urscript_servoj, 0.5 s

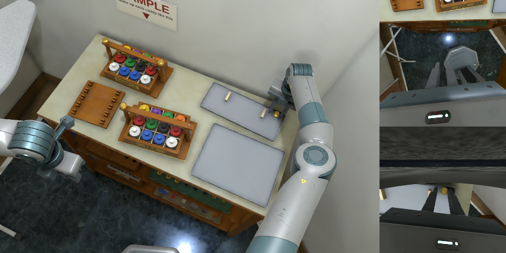R joints 88 35 -105 39 -78 78 -149, 772 -481 27, 0 0 -100, -48 -88 0, 34. L joints 111 45 -87 137 -68 91 -100, 392 179 247, 0 0 -100, -23 -97 0, 17. Torso joints 659. Base. Camera 175 -137 1087, 43 0 -90, 7 -100 3
servoj([1.5301, 0.6190, -1.8332, 0.6794, -1.3701, 1.3664, -2.5922]) # right
rq_move(188) # right
servoj([1.9299, 0.7787, -1.5228, 2.3991, -1.1807, 1.5847, -1.7410]) # left
rq_move(221) # left
set_torso([0.659])
set_base([0.000, 0.000, 0.0000])

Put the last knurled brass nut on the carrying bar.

servoj([1.5304, 0.6271, -1.8330, 0.6844, -1.3710, 1.3652, -2.5948]) # right
set_base([0.000, 0.000, 0.0004])
